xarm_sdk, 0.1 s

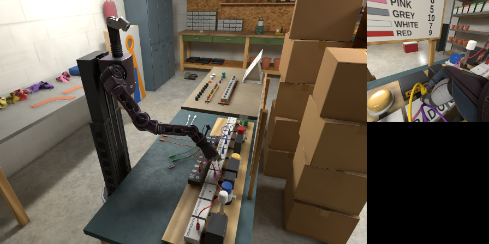R 681 -327 89, 51 30 -80, 49 -87 -1, 3, tips 11 28 105, 13 50 106, 6 38 54, -8 36 48, -18 35 44. Base. Camera 659 -1262 838, -15 85 -50, 99 16 -2
arm.set_servo_cartesian([681.1, -326.8, 89.4, -179.1, -36.5, 29.0])
arm.set_gripper_position(33)
arm.move_thumb(10.6, 28.1, 104.7)
arm.move_index(13.1, 49.6, 106.1)
arm.move_middle(5.8, 37.9, 53.8)
arm.move_ring(-8.2, 36.0, 48.2)
arm.move_little(-18.3, 35.3, 43.7)
base.move(0.0, 0.0, 0.0)

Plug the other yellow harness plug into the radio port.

arm.set_servo_cartesian([683.2, -324.2, 83.5, -174.9, -37.1, 27.0])
arm.set_gripper_position(0)
arm.move_thumb(12.7, 37.0, 101.7)
arm.move_index(14.5, 40.4, 102.8)
arm.move_middle(5.8, 37.9, 53.9)
arm.move_little(-18.1, 35.3, 43.8)
base.move(0.0, -0.1, 0.0)
